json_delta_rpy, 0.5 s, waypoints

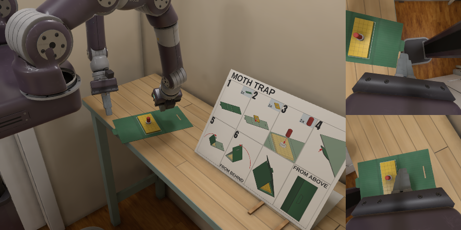R 479 -29 66, 16 54 -83, 96 -29 0, 0. L 307 74 61, -17 -49 -85, -96 29 3, 0. Base. Camera -108 -844 695, 51 66 -55, 78 -62 -1

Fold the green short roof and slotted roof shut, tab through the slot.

{"right": {"position": {"x": 91.3, "y": -35.0, "z": -1.5}, "rotation": {"roll": -9.8, "pitch": 1.1, "yaw": 0.2}}, "left": {"position": {"x": 0.3, "y": -0.1, "z": -0.1}, "rotation": {"roll": 0.1, "pitch": 0.0, "yaw": 0.0}}, "base": {"forward": -0.1, "left": -0.1, "turn_left": 0.0}}
